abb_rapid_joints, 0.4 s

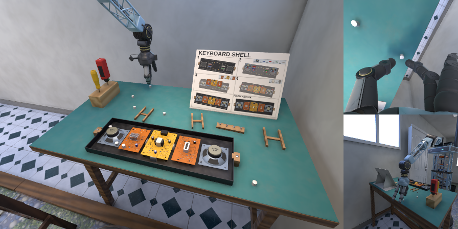R joints -24 96 -26 40 34 49 -25, 890 215 60, 0 -1 -100, 89 46 -1, 25, tips 0 -26 176, 30 120 162, 0 23 178, -30 123 159. Torso joints 910. Base. Camera 87 -413 523, 69 41 -60, 48 -88 -4
MoveAbsJ [-23.5,95.8,-25.7,39.9,34.0,49.4,-24.9], vmax, fine, tool0;
g_MoveTo 25.0;
Set_thumb [0.0,-25.7,175.7];
Set_index [30.3,119.5,161.5];
Set_middle [0.0,22.6,177.7];
Set_ring [-30.3,123.0,158.6];
Set_torso [909.6];
Set_base [0.0,0.0,0.0];

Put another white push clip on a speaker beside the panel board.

MoveAbsJ [-22.8,98.2,-25.6,36.2,33.8,49.8,-24.0], vmax, fine, tool0;
g_MoveTo 25.2;
Set_thumb [0.0,-25.3,175.5];
Set_index [30.3,122.4,158.7];
Set_middle [0.0,23.0,177.8];
Set_ring [-30.3,124.9,157.3];
